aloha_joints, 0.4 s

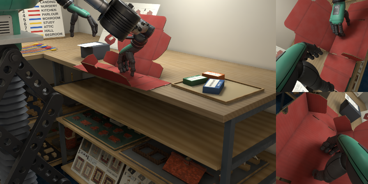R joints 47 25 -62 71 83 -59 -59, 479 -34 837, 0 0 -100, 6 100 0, 56, tips 15 12 124, 21 83 125, 4 83 125, -12 84 121, -28 86 109. L joints 6 42 -9 124 52 -76 -8, 412 196 983, 0 -1 -100, -78 63 -1, 84, tips 15 3 125, 21 -96 126, 4 -96 125, -12 -97 122, -28 -98 106. Torso joints 361. Base. Camera -379 -1084 1205, 62 71 -32, 75 -66 -1
[0.101, 0.732, -0.154, 2.167, 0.905, -1.328, -0.132, 0.87, 0.015, 0.003, 0.125, 0.021, -0.096, 0.126, 0.004, -0.096, 0.125, -0.012, -0.097, 0.122, -0.028, -0.098, 0.106, 0.817, 0.438, -1.089, 1.232, 1.441, -1.025, -1.033, 0.58, 0.015, 0.012, 0.124, 0.021, 0.083, 0.125, 0.004, 0.083, 0.125, -0.012, 0.084, 0.121, -0.028, 0.086, 0.109, 0.361, 0.000, 0.000, 0.000]

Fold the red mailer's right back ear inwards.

[0.101, 0.732, -0.154, 2.167, 0.905, -1.328, -0.132, 0.87, 0.015, 0.003, 0.124, 0.021, -0.096, 0.126, 0.004, -0.096, 0.125, -0.012, -0.097, 0.122, -0.028, -0.098, 0.106, 0.899, 0.523, -1.077, 1.420, 1.450, -1.120, -0.874, 0.68, 0.015, 0.005, 0.124, 0.021, 0.088, 0.125, 0.004, 0.088, 0.125, -0.012, 0.089, 0.122, -0.027, 0.089, 0.109, 0.361, 0.000, 0.000, 0.000]
